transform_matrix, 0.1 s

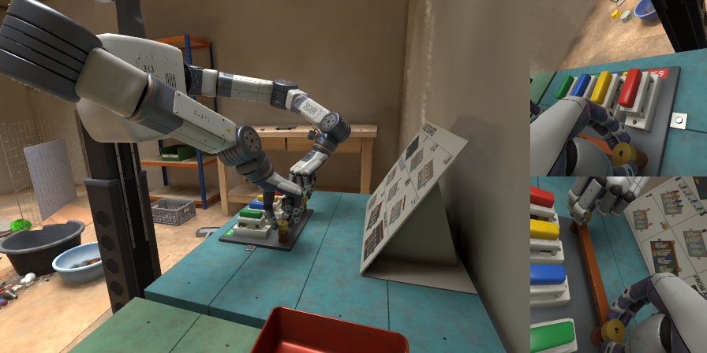R 515 -87 859, 0 0 -100, 64 77 0, 19, tips 14 29 124, 24 63 125, 6 64 125, -10 42 56, -22 42 51. L 511 114 859, 1 0 -100, 70 71 0, 20, tips 17 -29 124, 24 -63 125, 6 -64 125, -10 -43 55, -22 -42 51. Base. Camera 734 -684 1138, -38 89 -25, 92 38 -5
right matrix: -0.772 0.635 -0.003 0.515 0.635 0.772 -0.002 -0.087 0.001 -0.003 -1.000 0.859; gripper: 0.019; thumb: 0.014 0.029 0.124; index: 0.024 0.063 0.125; middle: 0.006 0.064 0.125; ring: -0.010 0.042 0.056; little: -0.022 0.042 0.051
left matrix: -0.714 0.700 0.011 0.511 0.700 0.714 -0.003 0.114 -0.010 0.005 -1.000 0.859; gripper: 0.020; thumb: 0.017 -0.029 0.124; index: 0.024 -0.063 0.125; middle: 0.006 -0.064 0.125; ring: -0.010 -0.043 0.055; little: -0.022 -0.042 0.051
base: 0.000 0.000 0.000

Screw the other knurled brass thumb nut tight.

right matrix: -0.582 0.814 -0.003 0.516 0.814 0.582 -0.001 -0.087 0.001 -0.003 -1.000 0.860; gripper: 0.005; thumb: 0.018 0.049 0.119; index: 0.022 0.052 0.122; middle: 0.005 0.057 0.122; ring: -0.010 0.041 0.057
left matrix: -0.269 0.963 0.007 0.511 0.963 0.269 0.000 0.112 -0.002 0.006 -1.000 0.860; gripper: 0.005; thumb: 0.014 -0.047 0.118; index: 0.023 -0.056 0.123; middle: 0.006 -0.057 0.122; ring: -0.011 -0.044 0.055
